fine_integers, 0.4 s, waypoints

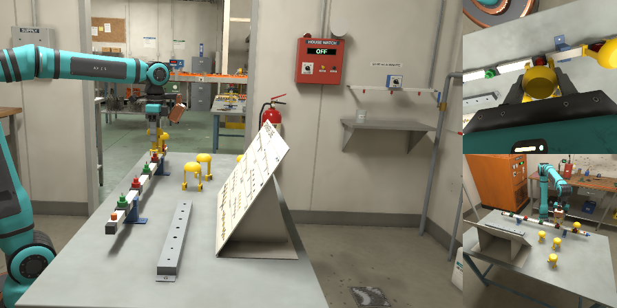R 374 289 164, 0 0 -100, -18 98 0, 58. Camera 865 -1007 446, -16 96 -24, 98 17 4
37420,28887,16403,-2798,31278,-12,5792

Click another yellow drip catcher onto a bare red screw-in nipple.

37327,28761,14897,-2893,31276,29,4830
